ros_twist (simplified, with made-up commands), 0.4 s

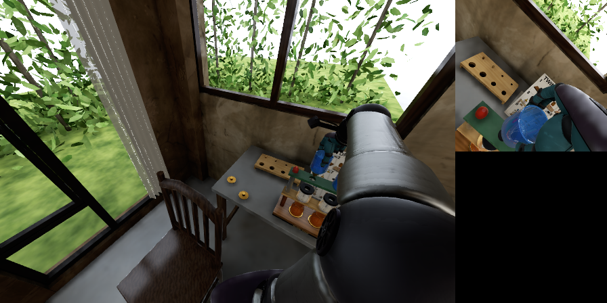R 402 -270 1161, 0 0 -100, 85 -53 0, 50, tips 15 14 124, 24 79 125, 6 80 125, -10 43 56, -22 41 51. Base. Camera 26 141 1529, 78 -11 -62, -14 -99 0

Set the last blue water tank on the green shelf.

twist: {linear: {x: -0.001, y: 0.000, z: -0.047}, angular: {x: 0.02, y: -0.02, z: 0.00}}
gripper: {position: 0.036}
thumb: {thumb_x: 0.000, thumb_y: 0.000, thumb_z: 0.000}
index: {index_x: 0.000, index_y: 0.000, index_z: 0.000}
middle: {middle_x: 0.000, middle_y: 0.000, middle_z: 0.000}
ring: {ring_x: 0.000, ring_y: 0.000, ring_z: 0.000}
little: {little_x: 0.000, little_y: 0.000, little_z: 0.000}
cmd_vel: {linear: {x: 0.000, y: 0.000}, angular: {z: 0.000}}
